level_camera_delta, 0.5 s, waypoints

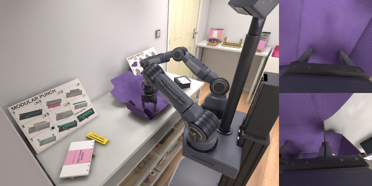R 89 693 1171, 32 91 -28, 67 -1 74, 2. L 34 759 974, 0 100 0, 87 0 -49, 90. Base. Camera 1594, -3 54 84, 100 6 0

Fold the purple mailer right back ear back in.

R470500472500499499498 L472500472500500500499 B500500500
